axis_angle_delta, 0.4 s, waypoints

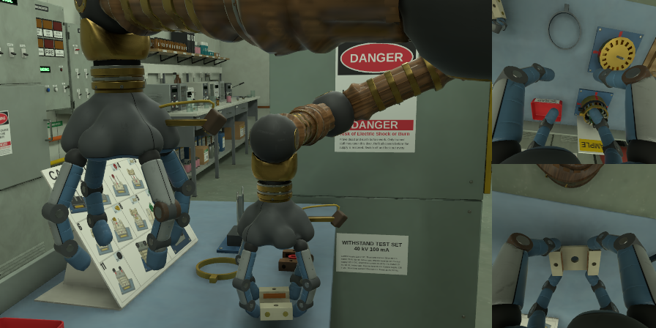R 473 231 889, 0 0 -100, 37 93 0, 74, tips 0 -46 178, 47 -1 178, -1 48 178, -50 1 178. L 539 541 1079, 0 0 -100, -93 37 0, 99, tips 0 59 179, 60 0 179, 0 -59 179, -59 0 179. Camera 154 1022 1274, 42 -89 -17, -91 -42 -2

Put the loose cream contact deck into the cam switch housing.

right position: 1.6 -2.4 8.8; rotation: 0.01 -0.02 -1.00 2.0; gripper: 5.9; thumb: 0.0 0.9 -0.3; index: -1.3 0.3 -0.4; middle: 0.2 -1.3 -0.4; ring: 1.4 -0.3 -0.4
left position: 0.0 0.0 0.0; gripper: 9.9; thumb: 0.0 0.0 0.0; index: 0.0 0.0 0.0; middle: 0.0 0.0 0.0; ring: 0.0 0.0 0.0
